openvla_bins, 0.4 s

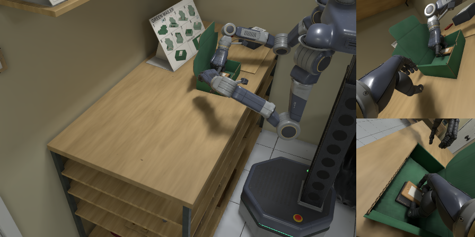R 222 -227 1738, 0 77 64, -45 57 -69, 29, tips 17 18 107, 16 77 107, 6 45 63, -10 42 56, -22 42 51. L 144 -154 1520, -15 37 92, 26 91 -32, 45, tips 15 -17 124, 21 -77 125, 4 -77 125, -13 -78 121, -28 -80 109. Base. Camera 1762, 0 -77 -64

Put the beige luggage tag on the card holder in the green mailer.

128 128 128 128 128 128 38 127 124 129 127 133 130 128 128 128 128 129 127 128 128 128 128 128 128 128 128 128 121 128 128 128 128 128 128 128 128 128 128 128 128 128 128 128 128 128 128
